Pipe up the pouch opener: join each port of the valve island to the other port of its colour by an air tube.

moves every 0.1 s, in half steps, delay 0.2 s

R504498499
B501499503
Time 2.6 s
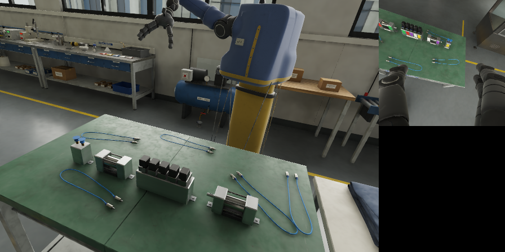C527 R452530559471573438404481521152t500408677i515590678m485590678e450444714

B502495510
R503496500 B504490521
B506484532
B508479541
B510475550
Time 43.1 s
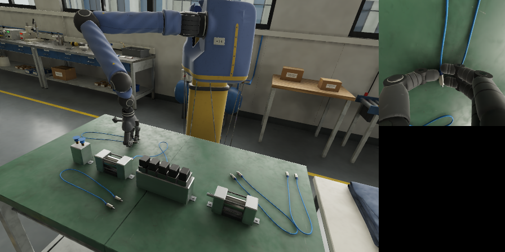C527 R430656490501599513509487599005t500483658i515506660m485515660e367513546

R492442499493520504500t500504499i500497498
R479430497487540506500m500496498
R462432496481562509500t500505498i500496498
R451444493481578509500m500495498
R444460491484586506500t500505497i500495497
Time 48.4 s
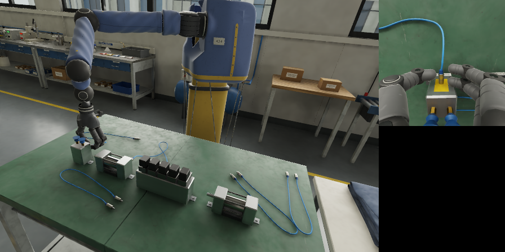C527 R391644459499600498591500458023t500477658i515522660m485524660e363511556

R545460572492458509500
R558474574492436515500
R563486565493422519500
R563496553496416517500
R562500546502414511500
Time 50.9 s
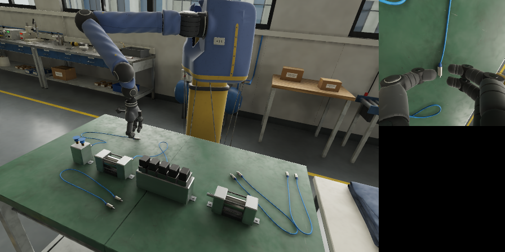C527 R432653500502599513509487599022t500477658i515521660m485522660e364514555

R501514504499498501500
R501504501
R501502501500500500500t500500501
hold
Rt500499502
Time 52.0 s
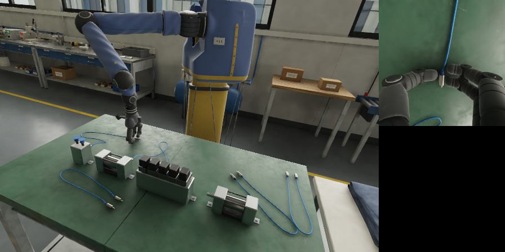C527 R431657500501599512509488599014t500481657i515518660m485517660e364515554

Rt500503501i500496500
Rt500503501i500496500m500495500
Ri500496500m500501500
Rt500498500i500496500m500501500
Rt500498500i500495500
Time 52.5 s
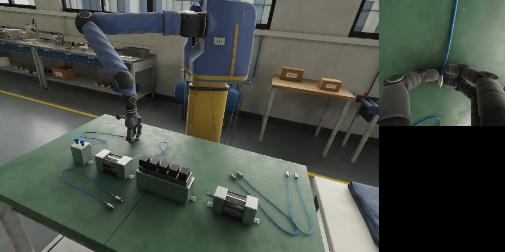C527 R431657500501599512509488599008t500483658i515513660m485513660e364515554

Ri500495500
Ri500495500
Ri500495500
Ri500495500
Rt500505499i500496498m500496498
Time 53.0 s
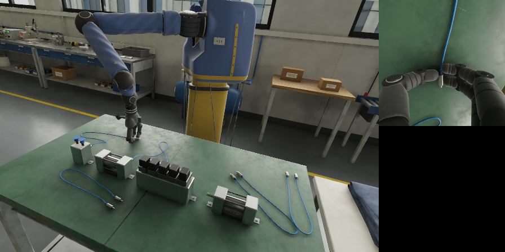C527 R431657500501599512509488599007t500481657i515507660m485514660e364515554

Rt500514494i500490493m500488494
Rt500522487i500484488m500482489
Rt500523486i500482487m500480488
R501494501m500480489
R501490501i500483489
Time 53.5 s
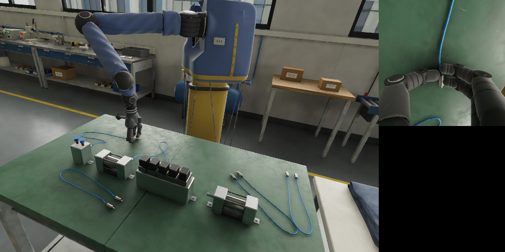C527 R431657500501599512509488599000t500485657i515504659m485513659e364515554

R503478503t500520487i500484490m500481490
R504464502t500517489i500486491m500483491
R513444491496510501500t500516490i500487492m500484492
R530426476490526504500
R548426458481544506500t500518489i500486491m500483491
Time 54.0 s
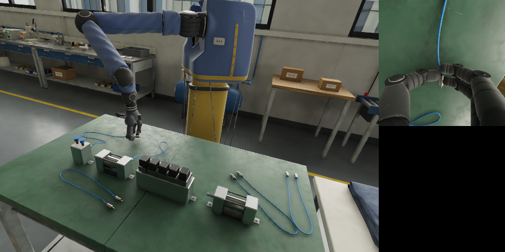C527 R432650499502599511511489599000t500486658i515503659m485512660e363513556

R565442440473560508500t500520487i500484489m500481490
R572462436471568507500t500522485i500482488m500480488e516496449
R573478435473570505500t500523484i500481487m500479488
R574486432476574500500
R574494432482578492500m500478487
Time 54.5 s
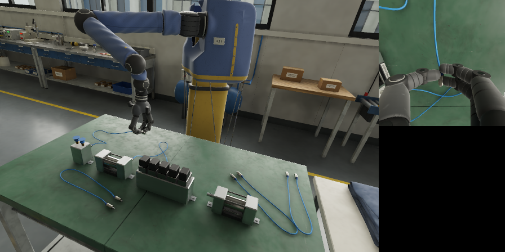C527 R448637484496599489560511579000t500486658i515503660m485512660e367512546

R572496431487580485500t500524483
R574498429488580481500i500481486
R574500429494578476500e535510437
R572504428503574468500e527506452
R563510420509568462500
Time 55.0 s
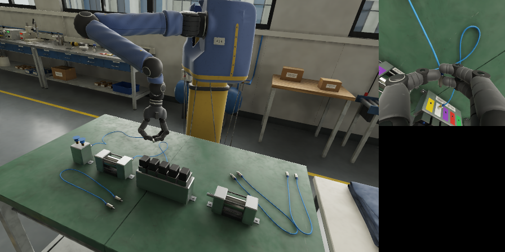C527 R469638463499598482599503512000t500486659i515503660m485512660e378515525

R544522413514560461500
R521526418513548470500
R498524432508532479500
R489516454502518490500
R491506481
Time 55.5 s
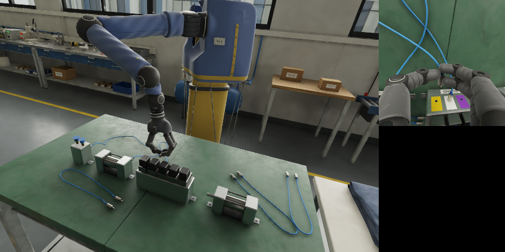C527 R478643444517598489593481469000t500486659i515503660m485512660e384520516

Rt500523484i500481487m500479488
Rt500520486i500484489m500481490
Rt500518488i500486490m500484491
Ri500486490
R498500494501500499500t500518488m500484491
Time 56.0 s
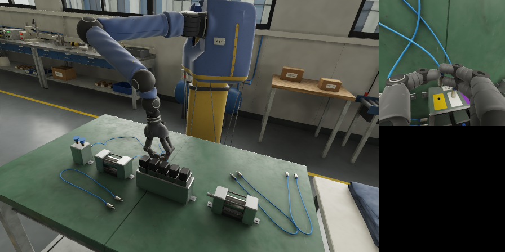C527 R476644441518598488592479466000t500486659i515503660m485511661e384520516

R495500486e505498493
R491500478503500500500e508496488
R488500471504500499500e511502485
R489500472e511502485
R490498477
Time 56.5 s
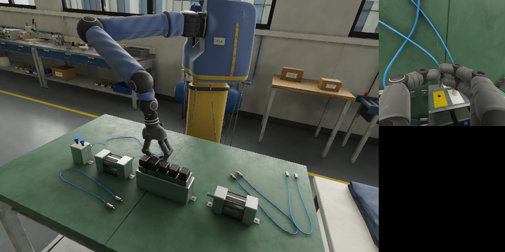C527 R474645436519598491591479465000t500486659i515503660m485511661e386520514

R494498481500500500500
R495496486
R497496487
R497496487
R495496486
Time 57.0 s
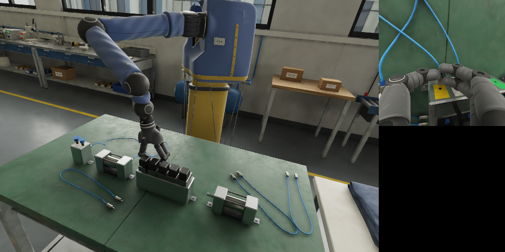C527 R472646431520598492591479465000t500485659i515503660m485511661e387520512

R494498484t500520486i500484489m500482490
R493498480t500522485i500483488m500480489
R491496478t500524482i500481486m500479487
R494496481
Rm500478487
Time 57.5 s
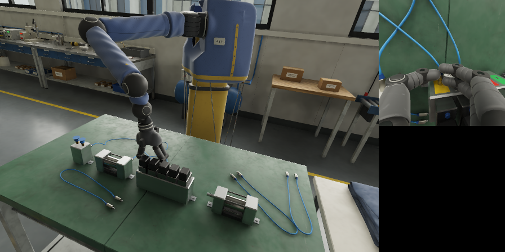C527 R471646429520598492591479466000t500486659i515503660m485511661e388520511

R497498487
R499498493
R499498496
hold
hold
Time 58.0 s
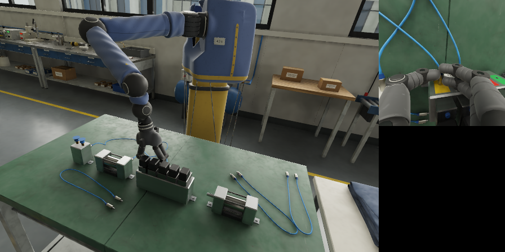C527 R471646429519598492591479466000t500486659i515503660m485511661e388520511

R501496499t500524483i500482487m500479487
R501496501t500515489i500493492m500488492
Rt500501496i500509498m500502497
Rt500493500i500517500m500509500
Rt500491500i500517500m500510500
R503494503t500491502i500514501m500510501
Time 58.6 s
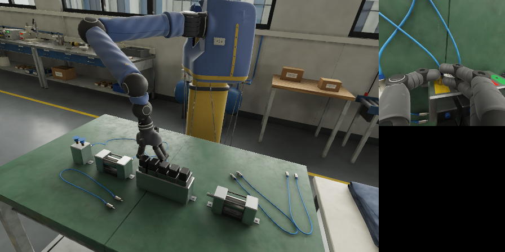C527 R471646429519598492591479465003t500485658i515508659m485513659e388520511

R504488504t500496500i500506500m500508500
R504480507t500499500i500501500m500505500
R510464523t500501500m500499500
R517448544499498501500
R529426563494488508500e482470522
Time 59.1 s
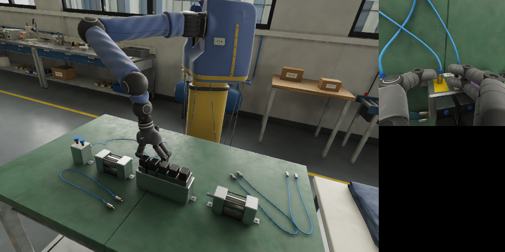C527 R472643429519598492591479465024t500477658i515522660m485524660e387519513

R531410568489478518500m500498500e485462516
R522394542481470527500e494456502
R501394504475464533500
R473422457472460535500
R448458423471458536500
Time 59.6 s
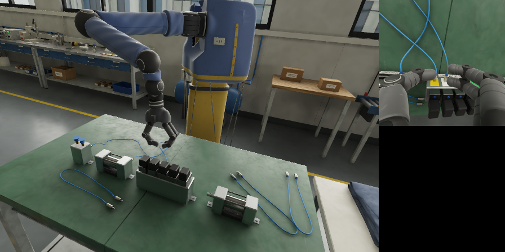C527 R476621442508598482598489484022t500477659i515521660m485521660e383509516

R435484405474454534500
R429494402478452533500
R429498402484452533500e497500503
R431498401488452532500e500494497
R430498397504450526500
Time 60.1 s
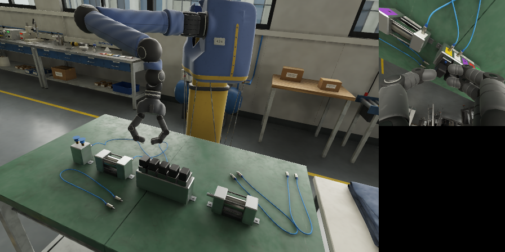C527 R460613417492591459594521528021t500477659i515521660m485521660e383508516

R431504398522452518500
R440530409532456512500
R451558426538460509500
R472582456538466507500
R494596484531470505500e580530418
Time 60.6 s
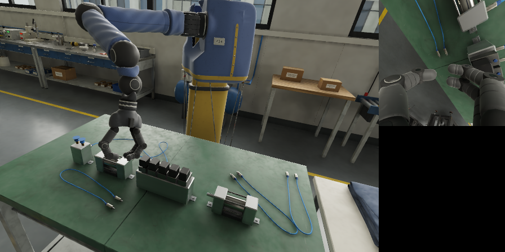C527 R444621392494596474569523568021t500477659i515521660m485521660e394507503

R503590503520476504500
R504568510508486503500
R504538510503494503500
R502512506
hold
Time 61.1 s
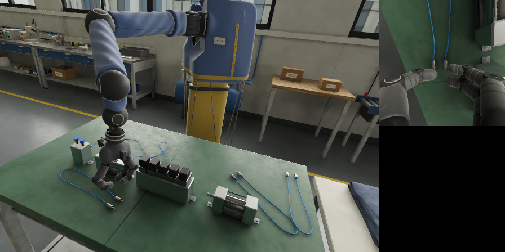C527 R443640390494599490556511582021t500477659i515521660m485521660e407513491

hold
hold
hold
R497512505499496501500
R494530508499492501500
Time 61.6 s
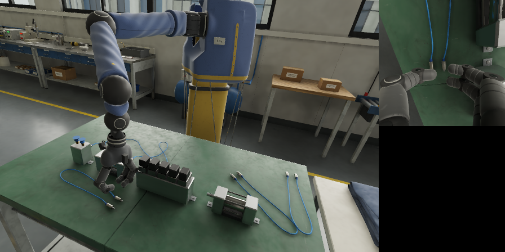C527 R443641390494599490555512583021t500477659i515521660m485521660e407513491

R491548511500488500500
R491556508500486500500
R494550505499490501500
R498536504
R503520503497498500500
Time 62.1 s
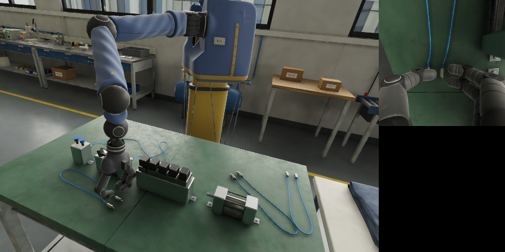C527 R441653392494599490547512587021t500477659i515521660m485521660e408519491

R501510504
R501504504
Ri500500501
Rm500501501
hold
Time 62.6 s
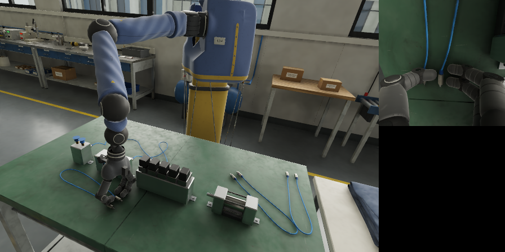C527 R441657392494599488546513588020t500478658i515520659m485520659e407521491

Rt500499501
Rt500503501i500498501m500498501
Rt500504501i500496501m500496501
Rt500505501
Rt500504500i500496501m500495501
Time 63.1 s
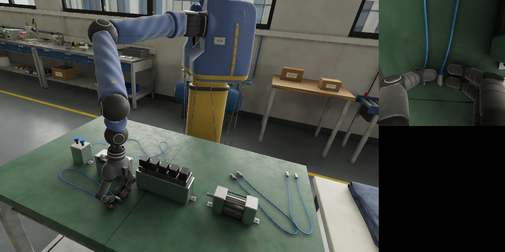C527 R441657392494599488546513588017t500480659i515520659m485519660e407521491

Rt500504500i500496500m500495500
Rt500498500i500495500m500495500
Ri500495500m500495500
Ri500496500m500501500
Ri500496500
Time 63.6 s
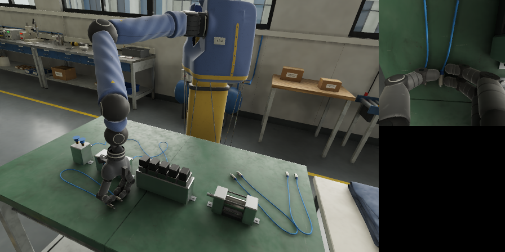C527 R441657392494599488546513588008t500483658i515514660m485514660e407521491

Ri500496500m500502500
Ri500496501
Ri500496501
Ri500496501
Ri500495500
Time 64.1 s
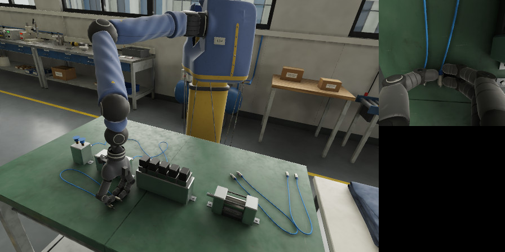C527 R441657392494599488546513588008t500481658i515509660m485513659e407521491

Ri500495500
Rt500505499i500498499m500498500
hold
R501498501i500499499
R499492501t500504499i500498499
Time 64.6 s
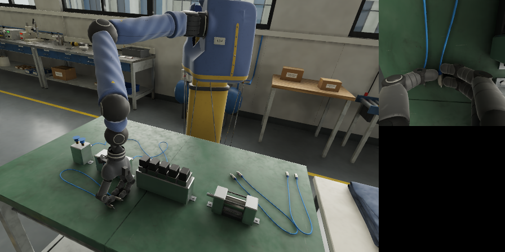C527 R441657392494599488546513588005t500482658i515506660m485514659e407521491

R494478500
R490462498m500497499
R486434502496508501500t500504498i500497498m500496498e482470513
R477410510489516502500i500496498e460462533
R475398523476522503500m500495498e429464568
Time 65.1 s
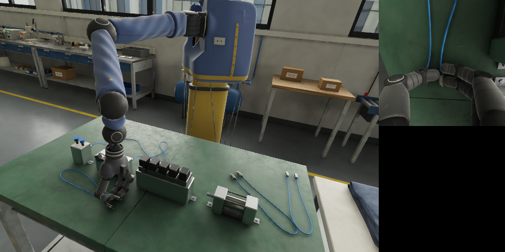C527 R439652391494599488547513587004t500484658i515506660m485514660e405517493

R474402537464526502500t500505498e414470592
R467420550457530503500i500496498m500494498e408476608
R459442566453532504500t500506497i500495497m500494497e412490618
R460464581453536501500t500507497i500494497e422506623
R471484603456540496500m500493497e427518623
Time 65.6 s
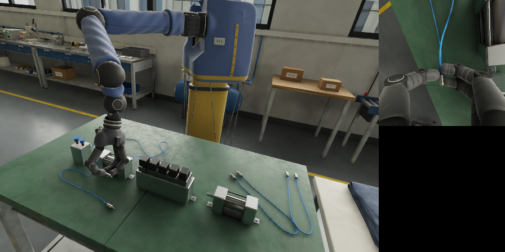C527 R430629399486592462564537567003t500484658i515506660m485514661e382509518

R489496617467544487500t500508496e447516606
R514502621486544475500i500493496m500492496e464506574
R534498617502544466500t500509495
R545498615514546464500i500492496m500491496
R546500612521546463500i500492495m500491495
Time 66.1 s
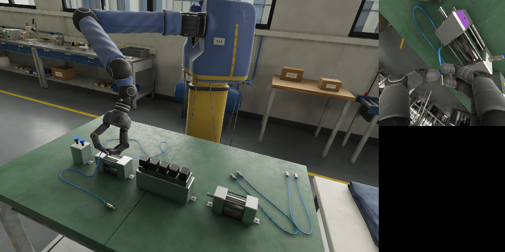C527 R427625429479583448590538523003t500485659i515505660m485513661e369510541

R544500610529546464500t500510494m500490495
R537506609536546465500t500511494i500491495
R525524604540544470500m500489495
R502546587538542474500t500512493i500491494m500489494e501502499
R466570546532538479500i500490494e500502497
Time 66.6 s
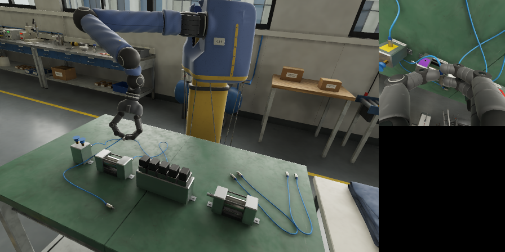C527 R436627456489596473599509492002t500485659i515505661m485513661e367510545

R442576506522530486500t500513493m500488494e505508490
R444564485512520492500t500513492i500489493e507512486
R460538482504512496500e505510490
R482512489t500514491i500488493m500487493e503506495
R496500498e501506499
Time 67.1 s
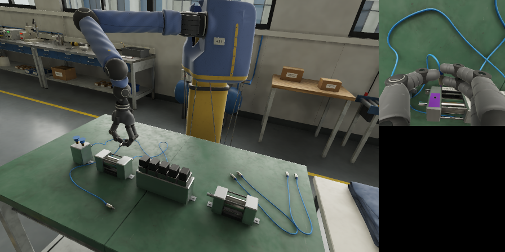C527 R426644462498600495594500466001t500485659i515505661m485512661e368511543

Rt500515491
Rt500516490i500487492m500486492
hold
R500498497
R498498489503502500500t500517489i500486491m500485492
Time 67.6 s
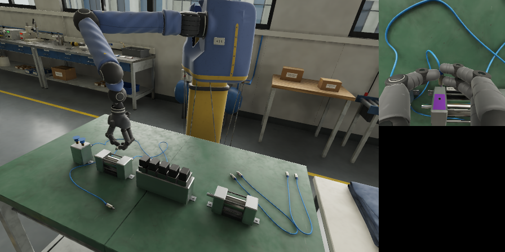C527 R424645461498600495594500465001t500485659i515504661m485512661e368512544

R493498477506506498500
R489500470507508496500t500518488m500484491
R489500470506508498500
R490498474t500519488i500485490
R493496480501502501500
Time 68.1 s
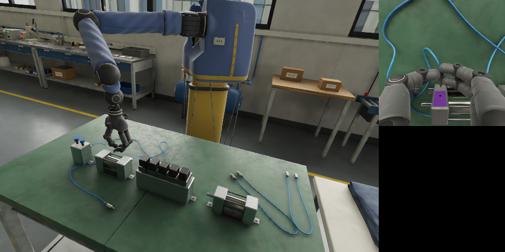C527 R423646455500600500592500461001t500485659i515504661m485512661e371513538

R494496487t500520487i500484489m500483490
R497496487
R495496488t500521486i500483489m500482490
R495496486
R494498484t500521485i500483488m500481489
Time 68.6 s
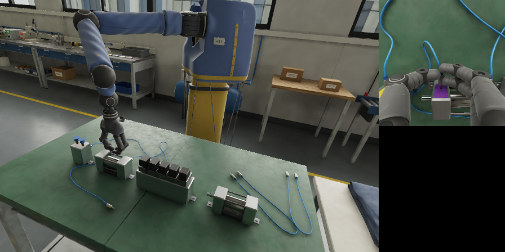C527 R421646450500600501591500459000t500486659i515504661m485512661e372513534

R494498481
R491498478t500522484i500482487m500480488
R493498483
Rt500523483i500481487
R495498488
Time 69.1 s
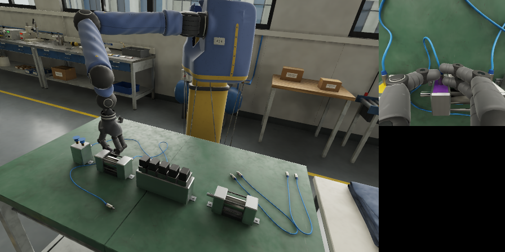C527 R420646448500600501591501460000t500486659i515504661m485512661e373513533

R498498494t500524482i500481486m500479487
R499498496
hold
Rt500525482i500480486m500478487
hold
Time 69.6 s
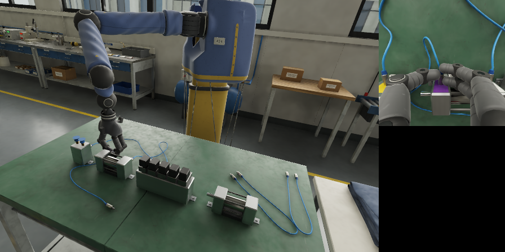C527 R420646448500600501592501460000t500486659i515504661m485512661e373513533

hold
R500498497t500522484i500484488m500481488
R501496501t500510492i500498494m500493494
R503496503t500496499i500513498m500505498
Rt500491500i500517499m500509499
Rt500490501i500516500m500510500
Rt500492500i500510501m500507501
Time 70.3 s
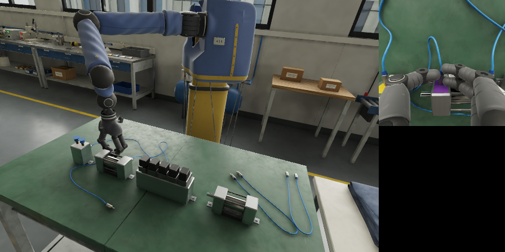C527 R420646448500600501591501459009t500483658i515513659m485515659e373513534

R503490503t500498500i500503501m500502501
R502484506
R506472516t500502500
R512458529e489484521
R524442533494492502500
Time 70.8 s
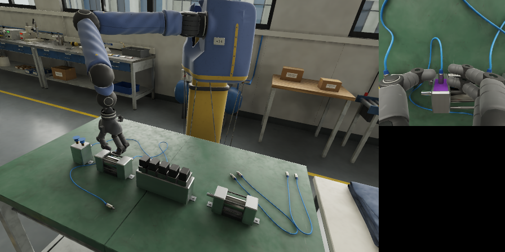C527 R420643449500600501591501459022t500477659i515522660m485521660e372512535

R537428526487478506500
R537432497476466516500
R529446451463460525500
R523466421454456533500
R520478411451454538500
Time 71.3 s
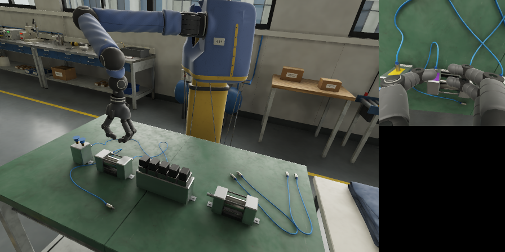C527 R427627446489597477598507483021t500478659i515521660m485521660e368509542

R517488408459450539500e508504485
R517494402472446538500
R518496396486446536500
R518500393496446535500
R516502395516446524500
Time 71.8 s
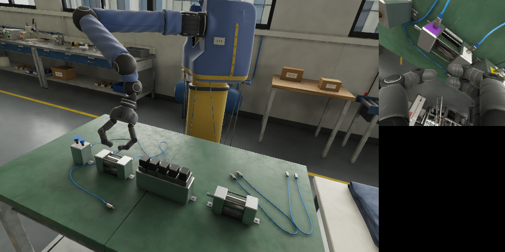C527 R432624419480582447589538525021t500478659i515521660m485521660e372510534

R513508400539450508500
R512510414551460497500
R510514433552468492500
R508516445549474489500
R507518454543478488500
